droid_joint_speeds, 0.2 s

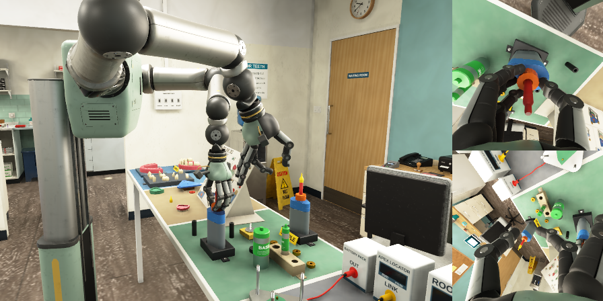R joints 119 74 -115 127 -62 -8 -33, 522 -303 346, 46 18 -87, -89 13 -44, 27, tips 0 -23 145, 23 103 129, 0 22 147, -23 102 129. L joints 92 -4 -111 99 -69 -1 137, 391 -82 169, 0 0 -100, -57 82 0, 35, tips 0 27 145, 23 -13 147, 0 -26 146, -23 -6 147. Torso joints 927. Base. Camera 289 -1080 525, 13 98 -17, 99 -13 0

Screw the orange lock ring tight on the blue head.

[0.01, 0.00, 0.01, 0.00, -0.01, 0.01, 0.01, 0.79, 0.000, 0.000, 0.000, 0.000, 0.000, 0.000, 0.000, 0.000, 0.000, 0.000, 0.000, 0.000, 0.23, -0.09, -0.22, 0.06, 0.28, 0.17, -1.72, 0.85, 0.000, -0.010, -0.005, 0.000, 0.000, 0.000, 0.000, 0.005, -0.002, 0.000, 0.005, -0.002, -0.006, 0.000, 0.000, 0.00]
